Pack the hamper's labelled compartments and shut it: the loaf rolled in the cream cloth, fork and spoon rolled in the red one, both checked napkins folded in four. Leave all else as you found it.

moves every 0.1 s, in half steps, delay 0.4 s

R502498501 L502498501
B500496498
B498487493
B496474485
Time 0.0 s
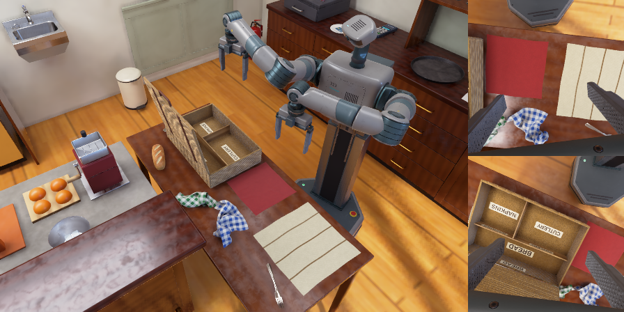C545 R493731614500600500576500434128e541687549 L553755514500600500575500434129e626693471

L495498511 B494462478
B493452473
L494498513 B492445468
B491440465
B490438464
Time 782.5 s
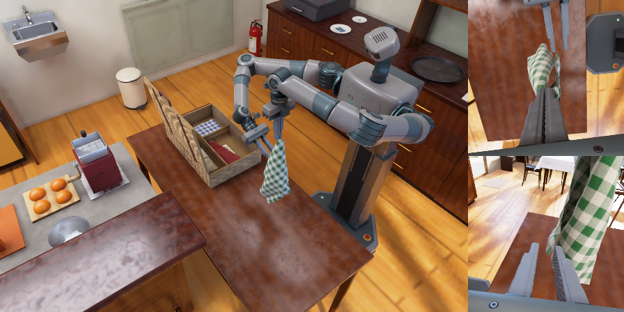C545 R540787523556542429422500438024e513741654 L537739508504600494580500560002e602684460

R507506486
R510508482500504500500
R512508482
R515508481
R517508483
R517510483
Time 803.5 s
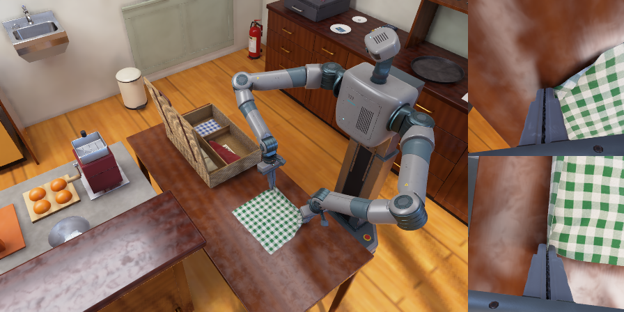C545 R541848532512598483418500443002e505743613 L576848481491596526406500465002e638738417

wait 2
R505500506500498500510 L506500502500502500510
R510502510500496500514 L513502502500506500515
R515504513500494500500e500512510 L518502503500508500500
R518502512500492500504e502520511 L519502504500508500503
R516500511500492500500e503518507 L519500504500508500500
R516500511500492500503e501510506 L519500504500506500504
R516500511500494500500e499502504 L519500504500506500500
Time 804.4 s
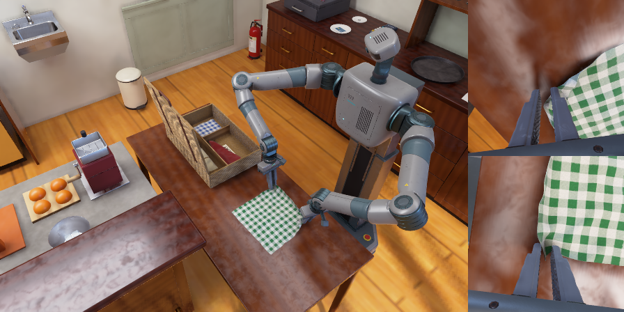C545 R542848533512598483419500442016e505743614 L577848481491596526406500467017e638738417

R516500511500494500503e499498502 L519500501500506500503
R514498512500494500500 L520498502500506500500
R514498512500494500500 L519498501499506502500
L514498500
hold
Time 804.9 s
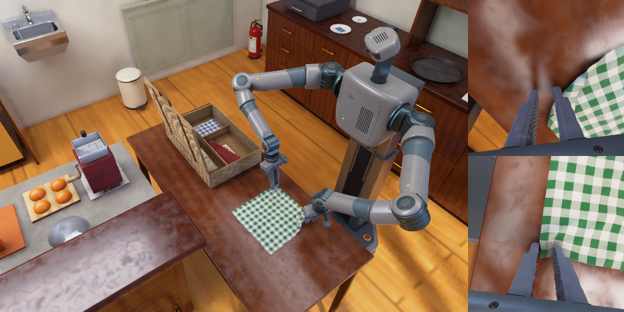C545 R545848535513598484422500438026e506745616 L581849482492596526404500472027e640738416

hold
hold
hold
hold
R502484501500498500504 L503482499498500499504
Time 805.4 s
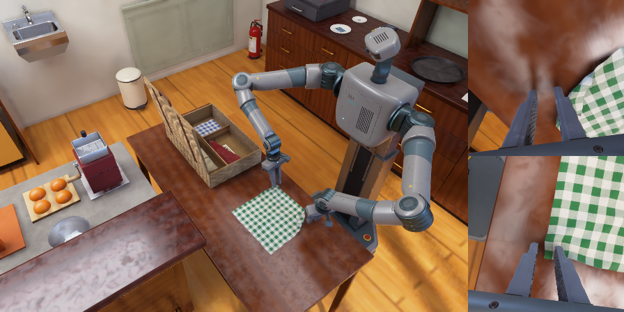C545 R547848537514598484424500435026e506745616 L584849481493596526403500475027e642738415

R500466500501496503510 L505466496497500498509
R497442498502496504500 L503442492494498498500
R492428494504496505500e499472494 L498430489492494497500e497446501
R481424485507500505500e496444481 L484424481489490498500
R470428477507504505500e497440473 L470428477489486495500
R455436467507506505500e499440466 L455436474489484495500e483464507
R448444462507506505503 L447444471489484495504e470460516
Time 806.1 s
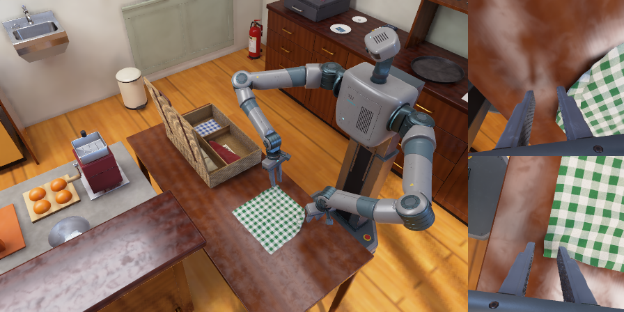C545 R546844536513598485425500434036e505742616 L584844481494597525403500474036e642735415

R444450459507506505500 L444452469491486496500e465462519
R443454456505506506500 L439454465489486498500
R441456455505506506500 L436458466489484498500
R440460454505508506500 L435460465488482496500
R441464452507508507500 L433464463489478495500
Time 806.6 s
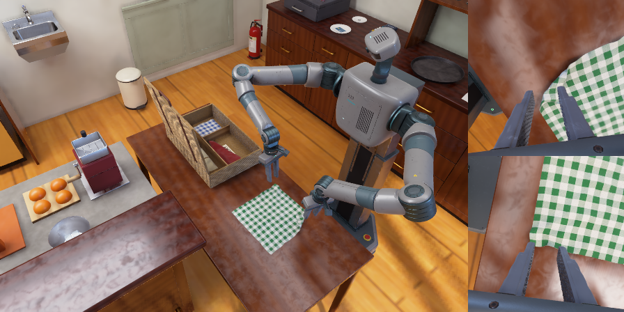C545 R539830531509599489424500435039e505731612 L577830476494598517406501465040e639724416

R441468452507510507500 L435466465489476495500
R451474459507508507500 L444474469489478495500
R463482469505506503500e507488459 L457482478491482496500
R480490484503504502500e505492472 L476490489
R492494494
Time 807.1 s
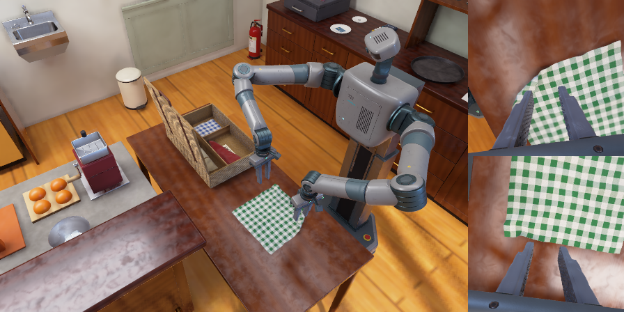C545 R526821521505600494420500440039e506725604 L563821468496600509411500454040e631717421

hold
hold
L502498501
hold
R500504500499500502503 L502504501500498500500
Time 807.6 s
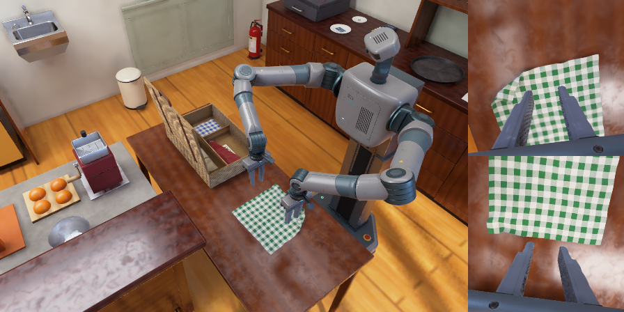C545 R519817515503600497418501443039e507723597 L554818463498600503417500444040e625715425

R501516498 L502514501
R502530494502498501503 L503530499498498499504
R501544491502496501500 L501544498498498499500
R501554488503496502500 L501554498498496499500
R500558490503496502500 L501558498498496499500e480532508
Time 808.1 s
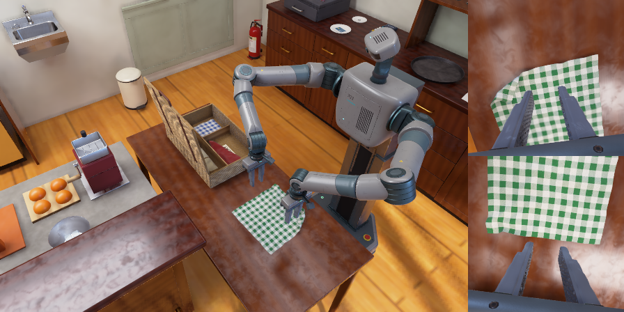C545 R518818515502600497418500443042e507722597 L554818463498600503418500443040e624715425

R501558491503496502504 L503560499497496498504
R500558493501496503500 L503560499496496499500
R501560496501496503500 L502560501
R498560496e506536477 L503560499
R501560496 L502560501
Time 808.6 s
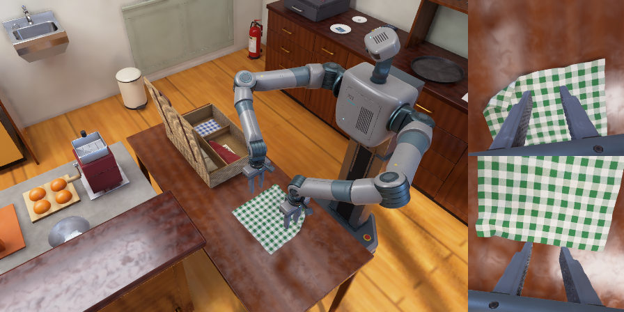C545 R518828513501600499419500441048e507728592 L554828463499600502419500441048e622720426

R501560496 L502560501
R501556498 L502554501
R500544500 L502542501
R502528501 L502528501500498500500
hold
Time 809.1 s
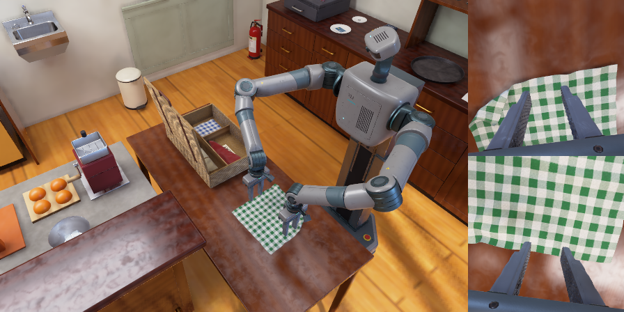C545 R518841511500600500420500440047e508736588 L554842463500600500420500440048e618727428

hold
hold
hold
R502500501
R502502501 L502500501
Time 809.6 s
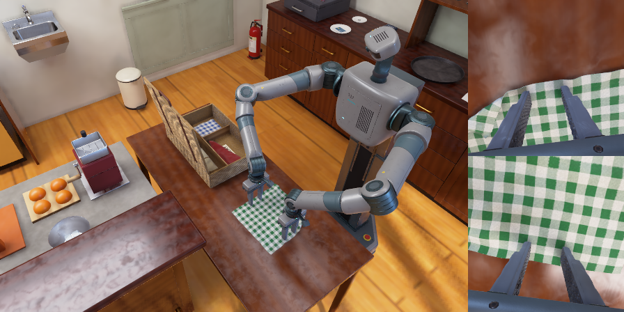C545 R518849511500600500420500440047e509742586 L554849463500600500420500440048e616734429

R502504501 L502502501
R502504501 L502504501
R502504501 L502504501
R502504501 L502504501
R502506501 L502504501
R502506501 L502506501
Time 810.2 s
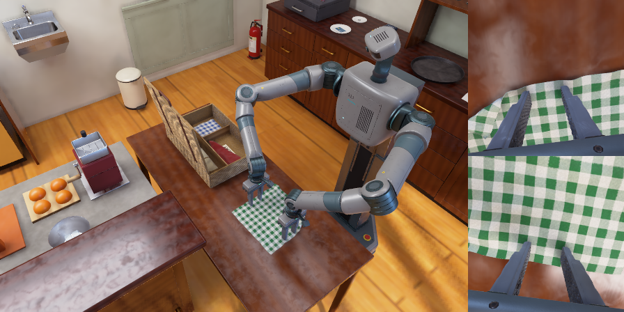C545 R518850511500600500420500440047e509742586 L554850463500600500420500440048e616734429

R502506501500500500493 L502506501500500500493
R502504501 L502508501
hold
L502506501
L502504501
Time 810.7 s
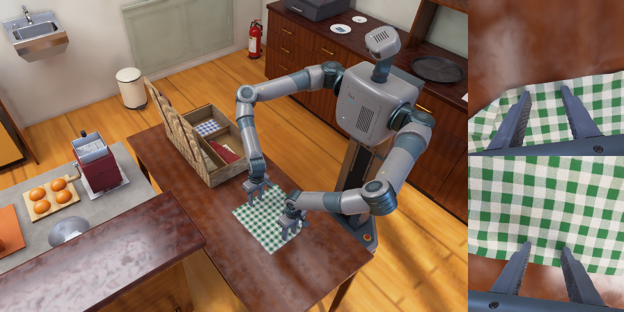C545 R518851511500600500420500440047e509743586 L554851463500600500420500440048e616735429

hold
hold
hold
hold
hold
R502502501
hold
R502504501
hold
hold
hold
R502502501
hold
R502504501
hold
hold
hold
hold
hold
hold
hold
hold
R502502501
hold
R502504501
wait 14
R502502501
hold
R502504501
hold
hold
hold
R502504501500500500493 L502506501500500500493
hold
L502504501
hold
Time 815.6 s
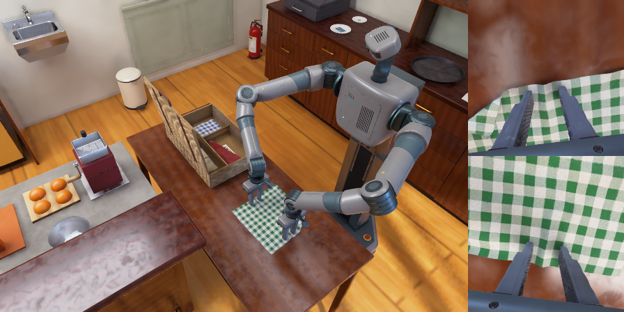C545 R518851511500600500420500440040e509743586 L554851463500600500420500440041e616735429

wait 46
R502502501500500500493 L502506501500502500493
R502504501
L502504501
hold
hold
hold
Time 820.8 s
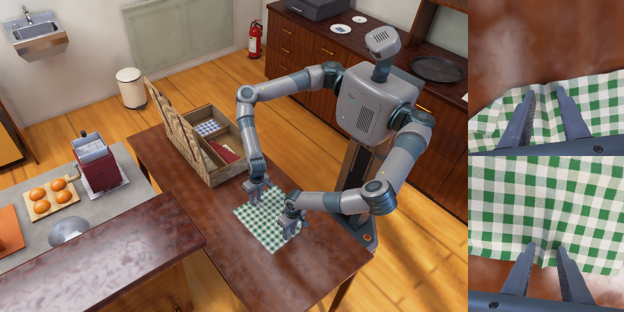C545 R518851511500600500420500440032e509743586 L554851463500600500420500440032e616735429

hold
hold
hold
hold
hold
hold
hold
hold
hold
R502502501
hold
R502504501
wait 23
R502502501
hold
R502504501
hold
hold
hold
hold
hold
hold
R502504501500500500493 L503506499500500500493
hold
R502504501500500500497 L503504499
R502504501500500500490 L503504502500500500497
hold
R502504501500500500510
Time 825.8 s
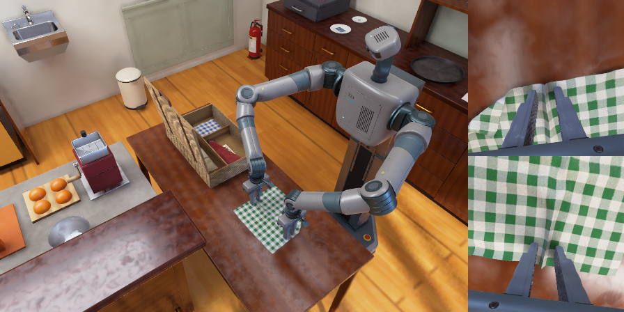C545 R518851511500600500420500440020e509743586 L554851463500600500420500440025e616735429

hold
hold
R503504502500500500494 L503506502500500500496
hold
L503504502
